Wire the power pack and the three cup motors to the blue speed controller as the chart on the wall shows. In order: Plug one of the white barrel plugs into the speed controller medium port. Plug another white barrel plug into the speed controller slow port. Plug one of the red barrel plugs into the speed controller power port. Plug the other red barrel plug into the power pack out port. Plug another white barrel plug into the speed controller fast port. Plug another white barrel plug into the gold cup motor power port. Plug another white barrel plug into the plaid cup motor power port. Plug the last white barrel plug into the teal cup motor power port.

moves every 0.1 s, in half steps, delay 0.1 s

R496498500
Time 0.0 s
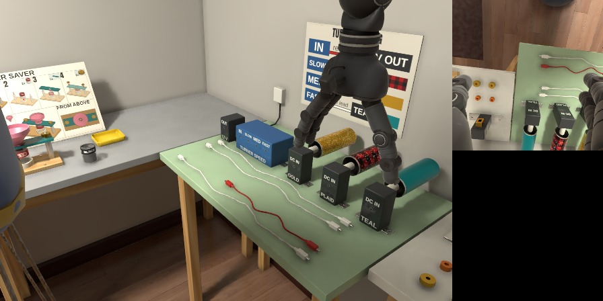C526 R548570392500600500439500579152t500408677i515590678m485590678e567442295

R496498500 B503504500
B509513500
B517525500
B525536500
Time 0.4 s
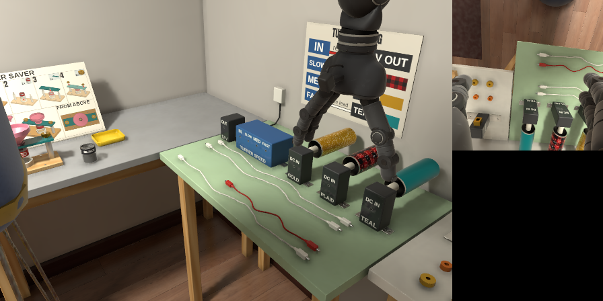C526 R548570396500600500439500579152t500408677i515590678m485590678e567442299

B530543499
B531546499
B530544500
B527538500
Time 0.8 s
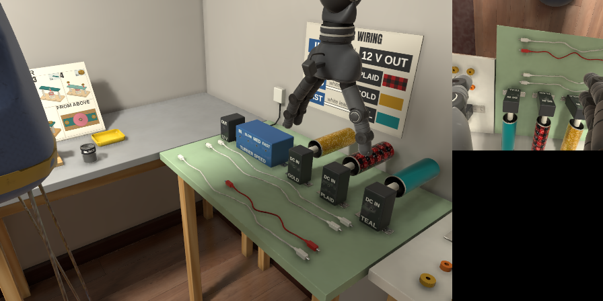C526 R547570421500600499439501579152t500408677i515590678m485590678e566442321

B520529500
B511518501
hold
hold
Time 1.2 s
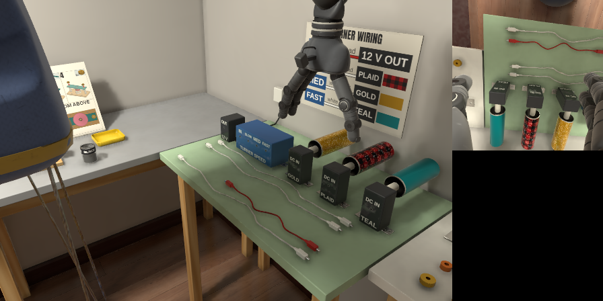C526 R546570433500600499439500579152t500408677i515590678m485590678e565443334

hold
hold
hold
hold
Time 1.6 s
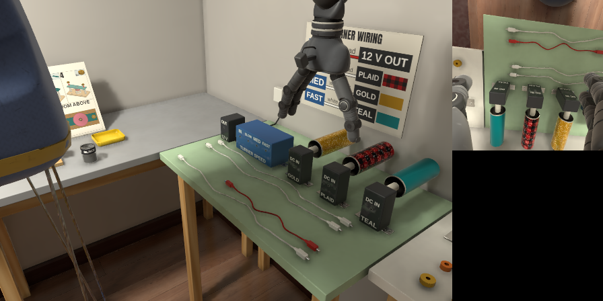C526 R546570432500600500439500579152t500408677i515590678m485590678e565442336

hold
hold
hold
hold
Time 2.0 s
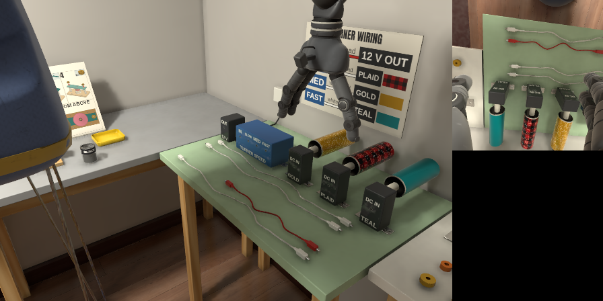C526 R546570433500600500439500579152t500408677i515590678m485590678e565442336

hold
hold
hold
hold
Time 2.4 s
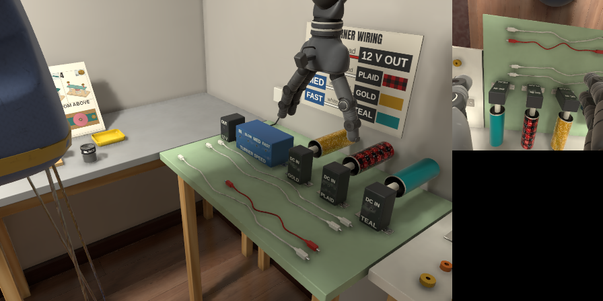C526 R546570433500600500439500579152t500408677i515590678m485590678e565442336

hold
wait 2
R486508524500492500500t500503500i500497500m500497500
R471522549500484500500t500512500i500489500m500489500
R459534573498478500500i500488500m500488500e506516592
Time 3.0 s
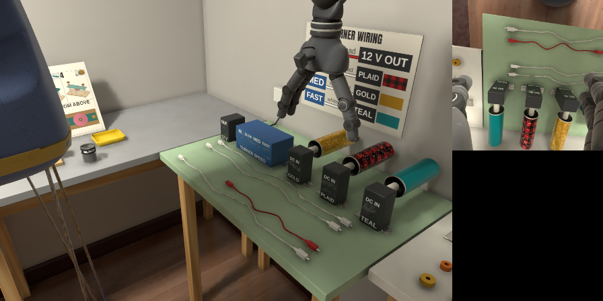C526 R545571434500600500437500578152t500409677i515590678m485590678e565443338

R448540587500474500500t500510499i500489499m500489499e502518608
R442546593502470498500t500508499i500490499m500490499e498522612
R440548595502466498500t500507500i500489500m500489500
R438548595502466500500t500506500i500488500m500488500
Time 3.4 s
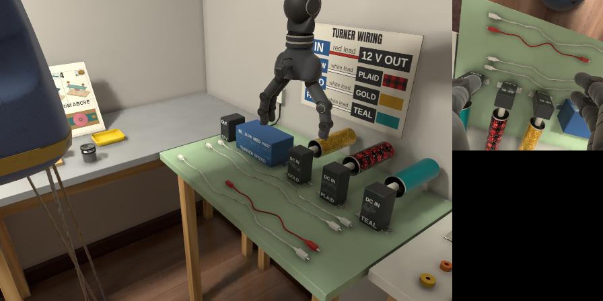C526 R535580452500600499423501564129t500423676i515574678m485574678e565446362

R438548595502466500500t500506500i500488500m500488500e484538612
R440548597502466500500t500507500i500488500m500488500e476536616
R440548599502468500500t500508500i500488500m500488500e470534613
R438550599502468500500t500508500i500488500m500488500e466538609
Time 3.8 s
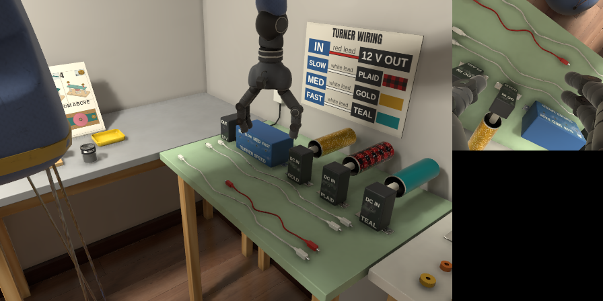C526 R523591474500600498409501542107t500431677i515560678m485560678e561453389

R440550599504466500500t500509500i500488497m500488497e462540603
R440548597504466498500t500509500i500488492m500488492
R440548595502468498500t500510500i500488487m500488487
R440548597502468500500t500510500i500488485m500488485e444542599
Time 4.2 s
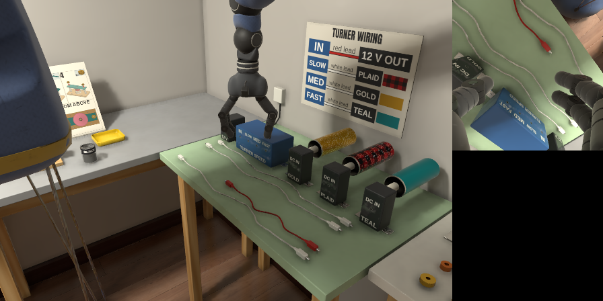C526 R510603496500600499402500518082t500441677i515545675m485545675e552461414

R440550597504466500500t500510498i500489490m500489490e436538599
R440550597504466498500t500512490i500489494m500489494
R442548597502468498500t500512485i500490498m500490498
R442548597502468500500t500512484i500494499m500494499
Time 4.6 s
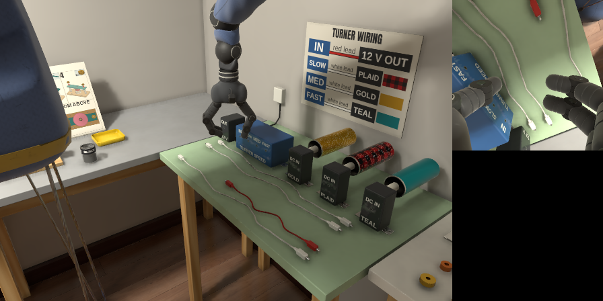C526 R498615517500600499400500492054t500454674i515531661m485531661e538469436

R442548595502468500500t500510490i500495500m500495500e416542585
R446550587504470498500t500508496i500497500m500497500e419544577
R455546575504474498500t500506499e437566551
R471542549502482500500t500505500e460570527
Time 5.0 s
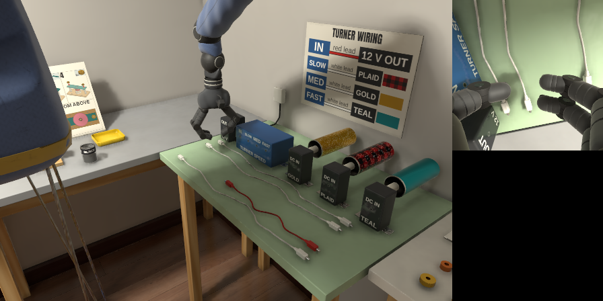C526 R485626538500600499405499468033t500468658i515523660m485523660e520479455

R486538524502492500500t500506500e474546516
R496522506t500504500i500499500m500499500e488522508
R500502500502498498500t500506498i500496498m500496498e498510500
Rt500501500i500499500m500499500e500506500
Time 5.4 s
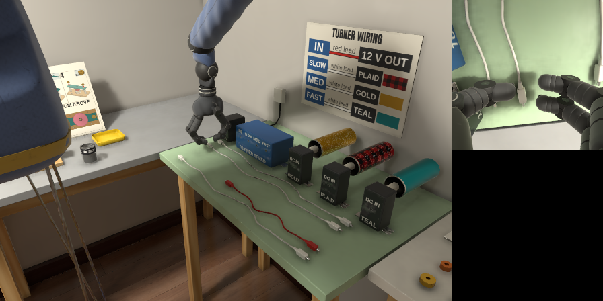C526 R481634545499600499408499460025t500474658i515522660m485522660e513489460

Rt500503499i500497499m500497499
Rt500500501i500502501m500502501
Rt500500501
hold
R498496500
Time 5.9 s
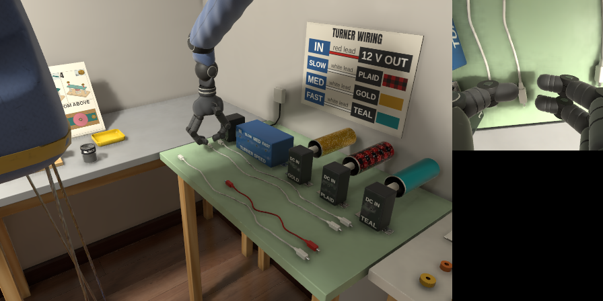C526 R481634545500600500409500460021t500477658i515521659m485521659e513489460

hold
hold
hold
R500510502e498528498
R504524506502502500500e500554496
